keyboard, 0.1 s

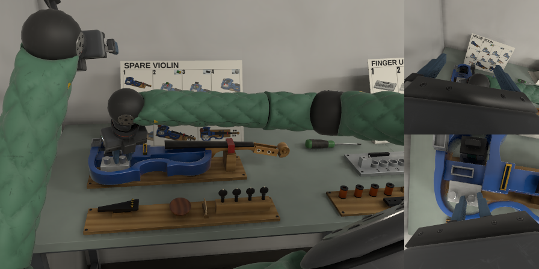R -216 551 884, -20 91 37, 88 0 48, 25. L -241 219 769, -7 36 93, 99 -6 9, 110. Base. Camera 1503, 1 47 88, 100 -1 0

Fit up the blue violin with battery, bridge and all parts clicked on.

R> r6 s1 q2 l1
